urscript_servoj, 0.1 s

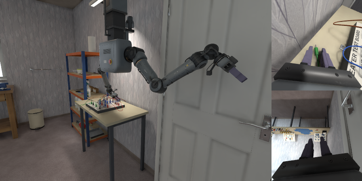R joints -8 45 78 91 -10 -85 18, 123 -934 1287, -6 -77 -63, 98 7 -18, 25. L joints 24 61 -81 47 -9 60 -151, 352 497 820, 34 -72 -60, -90 -43 0, 29. Torso joints 577. Base. Camera -686 -1102 1355, 63 75 -20, 77 -64 2
servoj([-0.1462, 0.7887, 1.3644, 1.5876, -0.1752, -1.4845, 0.3071]) # right
rq_move(186) # right
servoj([0.4133, 1.0709, -1.4140, 0.8274, -0.1580, 1.0439, -2.6349]) # left
rq_move(175) # left
set_torso([0.577])
set_base([0.000, 0.000, 0.0000])

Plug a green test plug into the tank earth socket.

servoj([0.4235, 1.0670, -1.4267, 0.8193, -0.1613, 1.0517, -2.6405]) # left
rq_move(254) # left
